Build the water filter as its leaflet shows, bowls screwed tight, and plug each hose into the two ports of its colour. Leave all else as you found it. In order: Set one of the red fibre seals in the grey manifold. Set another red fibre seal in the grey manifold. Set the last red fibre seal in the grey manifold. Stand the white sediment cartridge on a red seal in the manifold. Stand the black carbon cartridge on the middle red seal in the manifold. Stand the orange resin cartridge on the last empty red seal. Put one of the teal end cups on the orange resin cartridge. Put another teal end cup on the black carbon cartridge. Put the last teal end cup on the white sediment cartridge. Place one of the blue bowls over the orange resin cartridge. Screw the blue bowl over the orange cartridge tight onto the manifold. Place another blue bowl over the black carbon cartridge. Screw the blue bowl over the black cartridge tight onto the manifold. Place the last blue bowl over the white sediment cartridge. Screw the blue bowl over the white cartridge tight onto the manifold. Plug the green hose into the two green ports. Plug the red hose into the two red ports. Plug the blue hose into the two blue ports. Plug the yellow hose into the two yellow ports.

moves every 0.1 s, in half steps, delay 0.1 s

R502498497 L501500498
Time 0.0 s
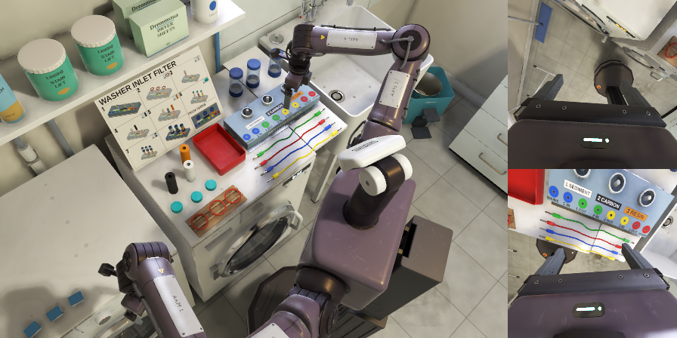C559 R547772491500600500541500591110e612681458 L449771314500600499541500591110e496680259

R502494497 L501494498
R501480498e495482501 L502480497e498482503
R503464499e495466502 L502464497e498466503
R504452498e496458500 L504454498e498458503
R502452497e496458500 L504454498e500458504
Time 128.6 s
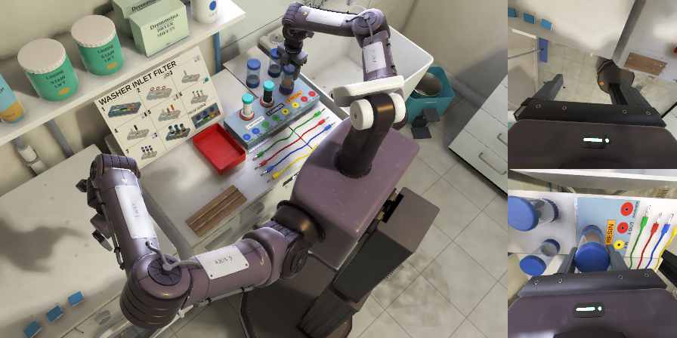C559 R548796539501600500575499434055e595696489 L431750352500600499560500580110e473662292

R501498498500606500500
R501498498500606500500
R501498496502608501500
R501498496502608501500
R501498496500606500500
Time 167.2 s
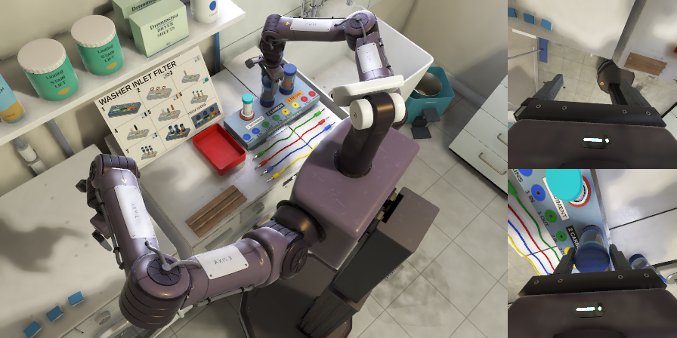C559 R528797522500600500444500583063e588697489 L431750352500600499560500580110e473661292

R504500499500394500500e492502500
R502498499500394500500
R502498499500394500500e492506500
R501496498500392500500
R503498497500394500500e494506500
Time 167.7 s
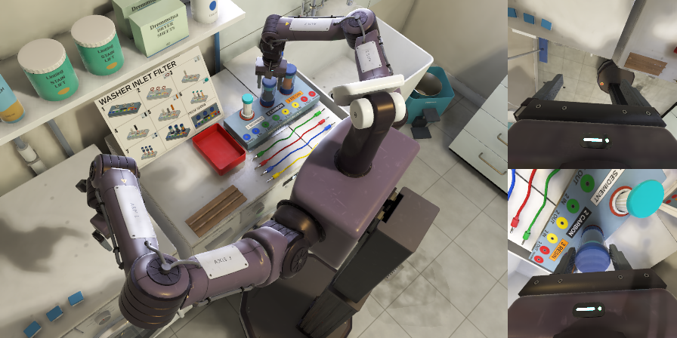C559 R528796522500600500400500496063e588696489 L431750352500600499560500580110e473661292

R501498498499394502500
R502500499500394500500e490504499
R501498498500392500500
R503498497500394500500e492504500
R501498498499394502500
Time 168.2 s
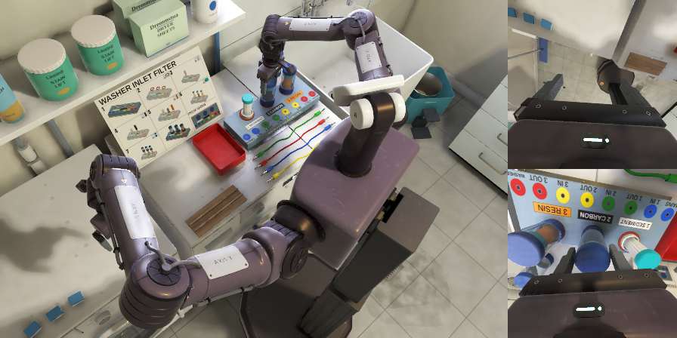C559 R528797522501600499451500413063e587696489 L431750352500600499560500580110e473661292

R502500499500394500500e490502499
R502498499500394500500
R503498497500394500500e496502499
R501498498500392500500
R502498499500398500477
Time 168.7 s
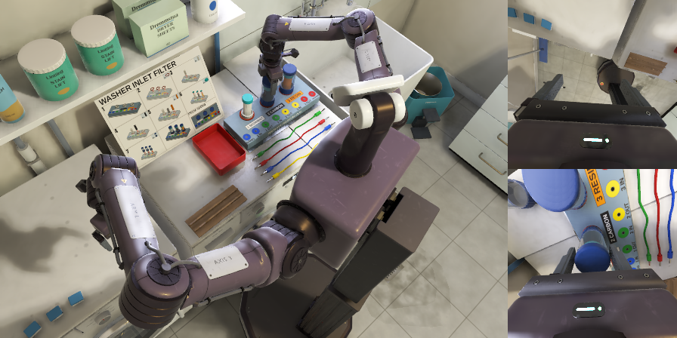C559 R528797522500600500548500412063e588696489 L431750352500600499560500580110e473662292

R500496500500426500500
R502498499500456500500
R502498499500480500500
R503498497500494500500
hold
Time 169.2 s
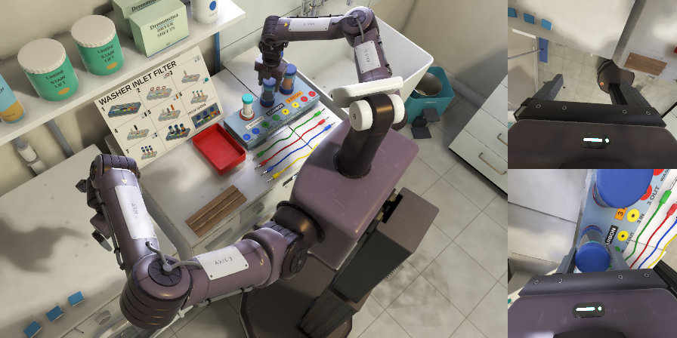C559 R528796522501600500589499455055e587694489 L431750352500600499560500580110e473662292

hold
hold
hold
R501500498500546500500
R501500498500590500500
R501500498500604500500
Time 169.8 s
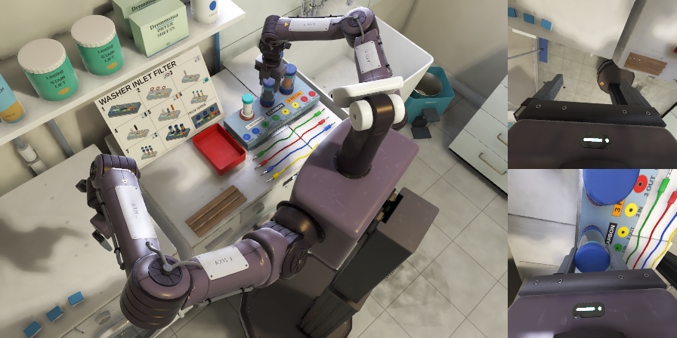C559 R528796522501600500577499436055e587695489 L431750352500600499560500580110e473662292

R501500498500606500500
R501500498500606500500
R501500498500606500500
R501500498500606500500
R501500498500604500500e497512503
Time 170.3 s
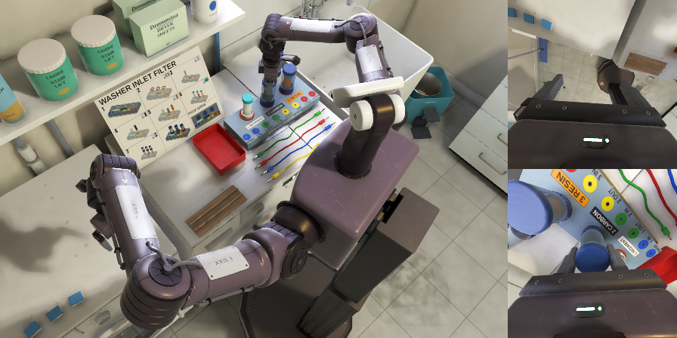C559 R528797522500600499486499401055e589700489 L431750352500600499560500580110e473662292

R501500498502604501500
R501500498500606500500
R502500499500606500500
R502500499500606500500
R502500499500604500500e493502502
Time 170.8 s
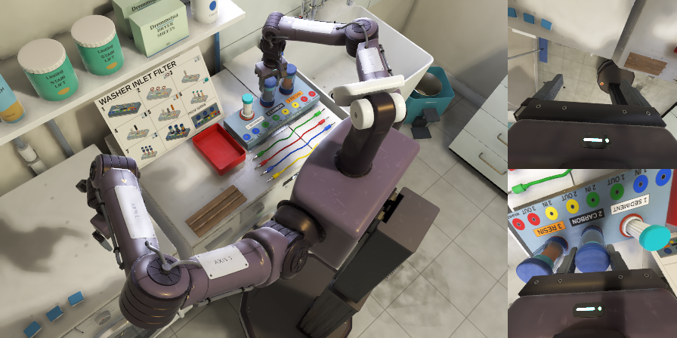C559 R528797522500600499409499458055e590704490 L431750352500600499560500580110e473661292

R502500499500604500500
R502500499500606500500e494506500
R502500499500606500500e489498501
R502500499500606500500
R502500499500606500500e491504502
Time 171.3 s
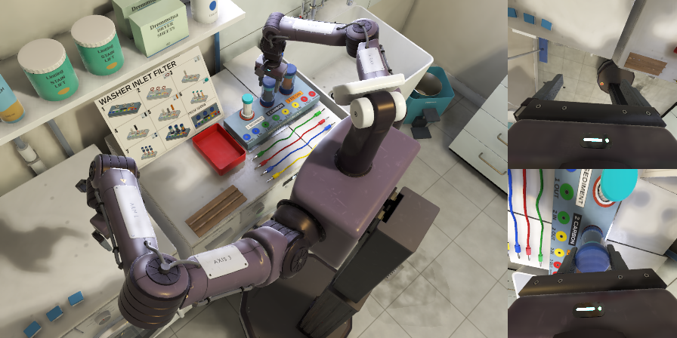C559 R528797522499600500416499555055e591704490 L431750352500600500560500580110e473661292

R502500499500604500500e489500503
R502500499500604500500
R502500499500606500500e489498501
R502500499500606500500
R502500499500606500500e489506501
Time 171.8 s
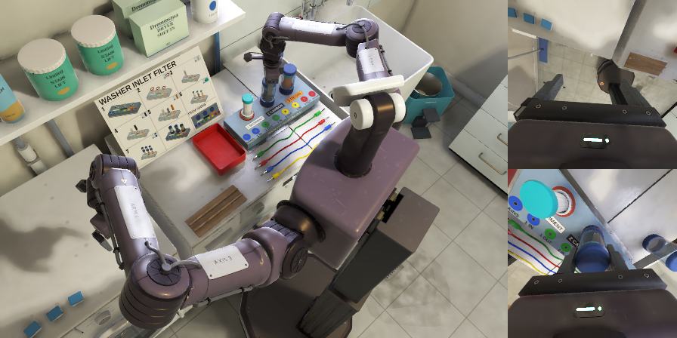C559 R528797522500600501501499600055e591705490 L431750352500600499560500580110e473661292

R502500499500606500500e490500499
R502500499500604500500
R502500499500606500500e487496500
R502500499500606500500
R502500499500604500500
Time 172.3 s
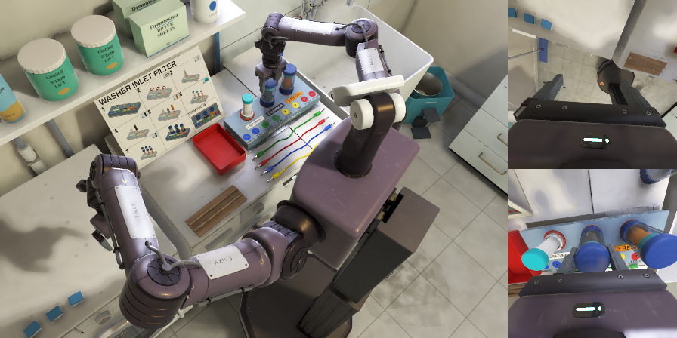C559 R528797522500600500583500555056e590704490 L431750352500600499560500580110e473661292

R502500499500570500500
hold
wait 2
R502500499500510500515
hold
hold
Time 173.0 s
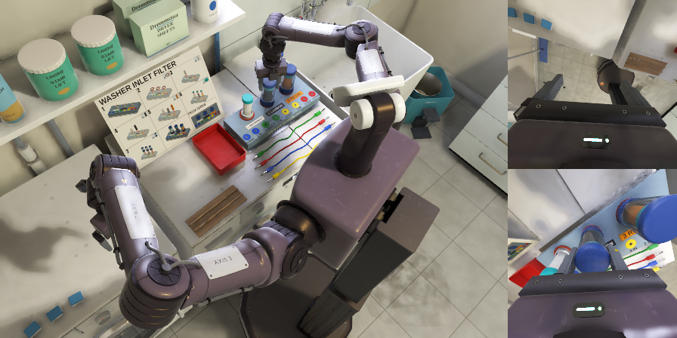C559 R528797522500600500598500521055e591706490 L431750352500600499560500580110e473661292

hold
hold
hold
hold
hold
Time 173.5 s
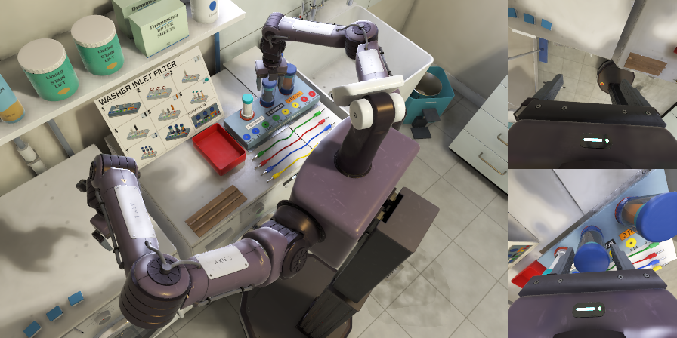C559 R528798522500600500598500518070e591706490 L431750352500600499560500580110e473661292

R501484498
R501458498e494472500 Le495498509
R500434506504494501500e498450499
R499418518512486501500e507448498
R502424534516478503500e513466498
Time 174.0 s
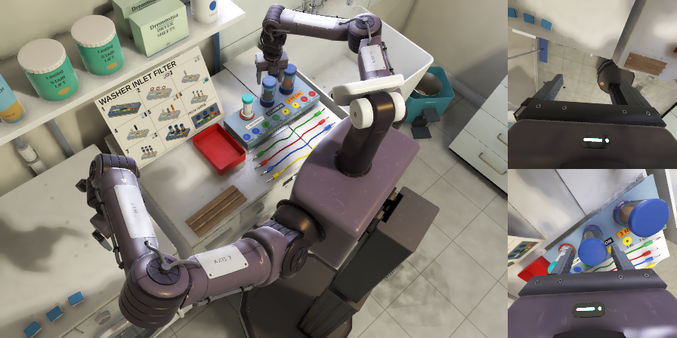C559 R528787524499600502598500521070e592700490 L431750352500600499560500580110e473661292

R507444552517474505500
R510468565519472508500
R517490570521472508500
R520502566520472510500
R521510563520472510500
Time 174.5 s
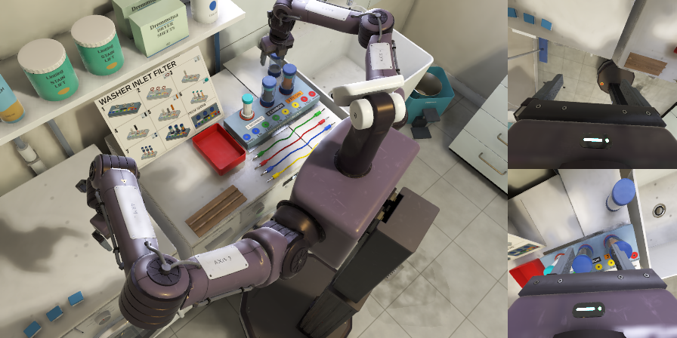C559 R530777540491598519589500545070e598695489 L431750352500600499560500580110e473661292

R522514561519472512500
R520516560517472513500
R519520562517472513500
R519524564517472513500
R516528565514474515500
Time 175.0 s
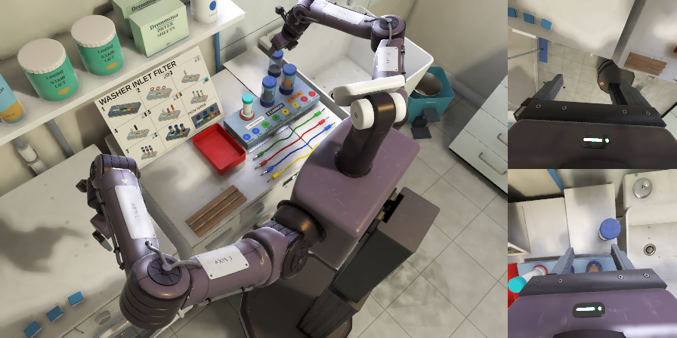C559 R535782558473592530574500567070e608699488 L431750352500600499560500580110e473661292

R516534565512478514500e484516504
R512538551508484509500
R504538530
R497530510
R498512499502500501500
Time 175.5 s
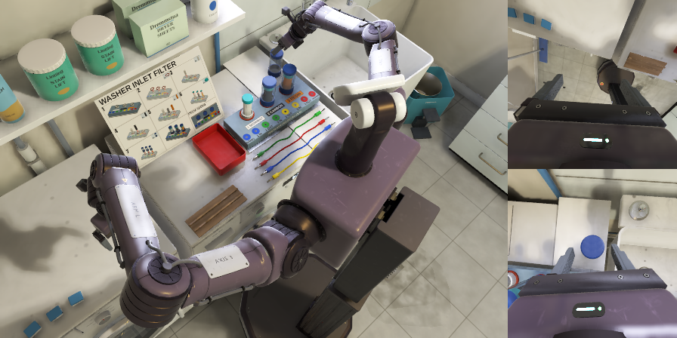C559 R538793572462587531563500578070e604704489 L431750352500600499560501580110e473661292

hold
hold
hold
hold
hold
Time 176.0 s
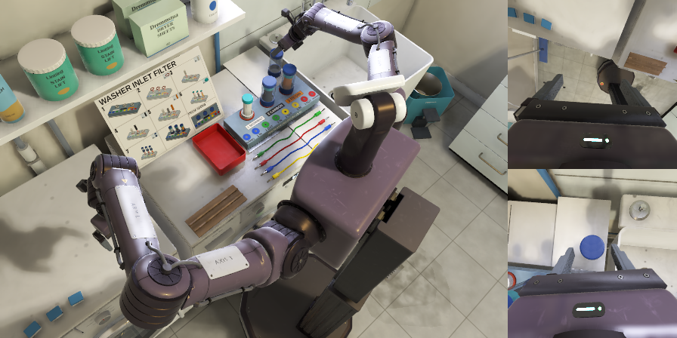C559 R538794572461587532563500578070e603705489 L431750352500600499560500580110e473661292

R497496497
hold
hold
hold
R498518499
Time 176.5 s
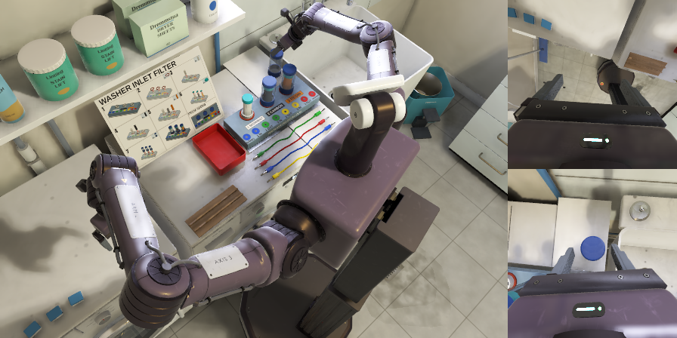C559 R538793572461587532563500578070e603705489 L431750352500600499560500580110e473661292

R495536503
R493544504
R493544504
R495538503
R498526501
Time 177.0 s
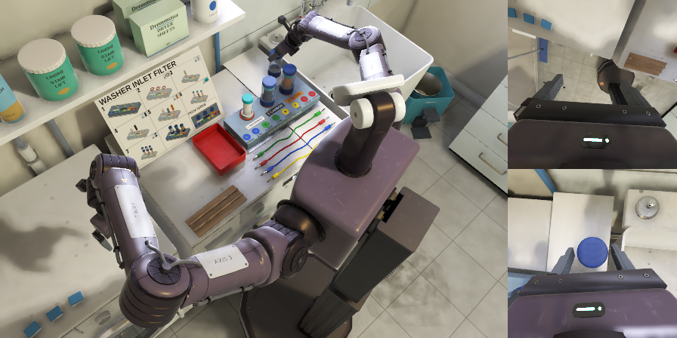C559 R536804574461587531563500578070e597711489 L431750352500600499560501580110e473661292

R499512498
R499502496
hold
R501496496500500500470
hold
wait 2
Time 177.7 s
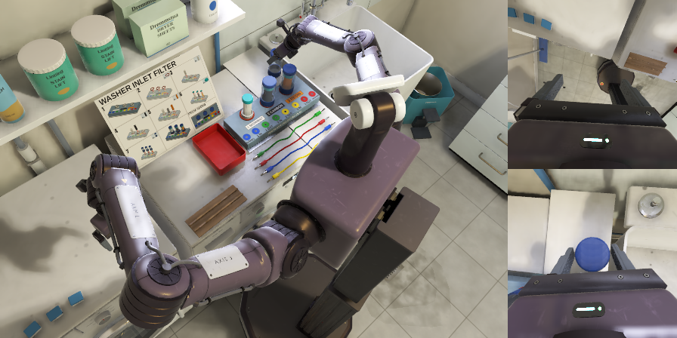C559 R535807574461587531563500578070e593714489 L431750352500600499560500580110e473661292

hold
hold
R501492496
R498470493
R492444485
